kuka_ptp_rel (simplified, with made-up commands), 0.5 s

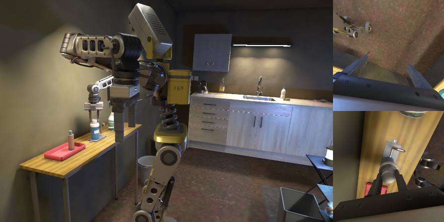R joints 88 38 -109 90 89 -69 -54, 478 -191 135, 0 0 -100, -96 -28 0, 33. L joints 112 30 73 112 70 88 36, 57 572 343, 0 0 -100, 0 100 0, 110. Torso joints 460. Base. Camera -85 1093 517, 7 -97 -22, -100 -8 4

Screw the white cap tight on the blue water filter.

R: PTP_REL {A1 0.29, A2 -0.18, A3 0.12, A4 0.08, A5 0.13, A6 -0.38, A7 23.75}
R: GRIP(0.0)
L: PTP_REL {A1 -0.08, A2 0.00, A3 -0.52, A4 -0.27, A5 -0.18, A6 0.61, A7 0.09}
SET_torso({t1 -3.2})
